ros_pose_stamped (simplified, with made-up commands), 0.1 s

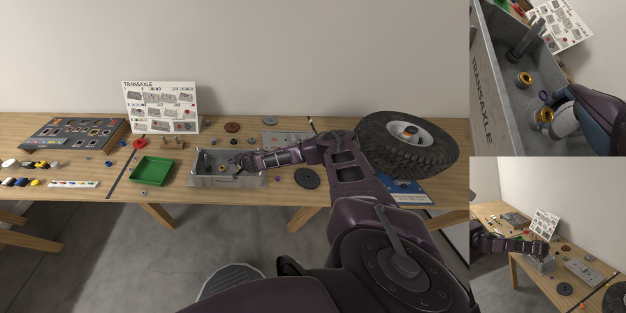R 539 -204 52, 10 -11 -99, 98 15 8, 17, tips 13 25 104, 19 54 105, 5 54 104, -9 36 47, -18 35 43. Base. Head -20 50. Camera 123 -29 672, 60 -22 -77, -34 -94 0
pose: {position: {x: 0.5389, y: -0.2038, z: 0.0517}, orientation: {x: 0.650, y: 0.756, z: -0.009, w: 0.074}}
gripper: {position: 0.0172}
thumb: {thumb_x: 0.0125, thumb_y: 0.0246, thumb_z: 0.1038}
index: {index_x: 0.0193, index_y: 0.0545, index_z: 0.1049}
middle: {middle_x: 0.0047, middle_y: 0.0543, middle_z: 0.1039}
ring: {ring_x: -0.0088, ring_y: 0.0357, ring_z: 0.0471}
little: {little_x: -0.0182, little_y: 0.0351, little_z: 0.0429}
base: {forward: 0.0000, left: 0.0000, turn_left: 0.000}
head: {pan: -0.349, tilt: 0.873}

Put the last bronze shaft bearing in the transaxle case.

pose: {position: {x: 0.5389, y: -0.2039, z: 0.0585}, orientation: {x: 0.650, y: 0.756, z: -0.009, w: 0.073}}
gripper: {position: 0.0023}
thumb: {thumb_x: 0.0140, thumb_y: 0.0388, thumb_z: 0.0998}
index: {index_x: 0.0181, index_y: 0.0466, index_z: 0.1027}
middle: {middle_x: 0.0047, middle_y: 0.0465, middle_z: 0.1009}
ring: {ring_x: -0.0090, ring_y: 0.0359, ring_z: 0.0468}
little: {little_x: -0.0178, little_y: 0.0351, little_z: 0.0429}
base: {forward: 0.0001, left: 0.0002, turn_left: 0.000}
